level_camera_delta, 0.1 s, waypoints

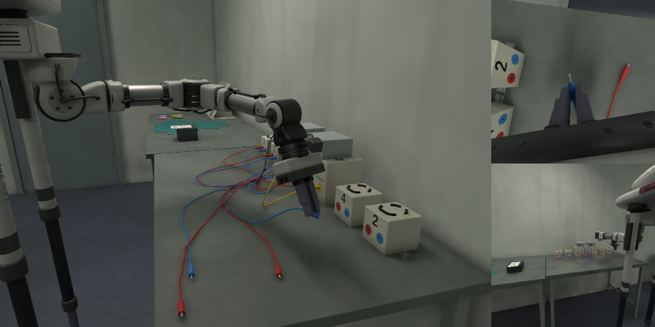R 143 315 681, 26 90 -34, -78 0 -62, 10. Base. Camera 1239, 0 29 96, 100 1 0

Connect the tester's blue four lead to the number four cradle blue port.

R506501520500486500490 B500500500
